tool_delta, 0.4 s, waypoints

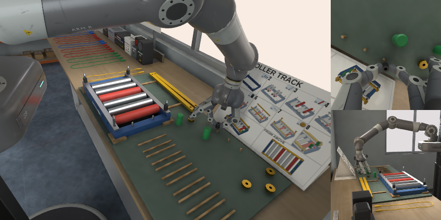R 257 494 625, -3 100 2, -89 -3 45, 11, tips 0 -19 175, 30 109 169, 0 15 178, -30 110 169. Base. Camera 1363, 5 58 81, 100 -8 0

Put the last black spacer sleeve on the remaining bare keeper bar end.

R517524439500500494489t500510496i500490506m500483493r500492505 B500500500
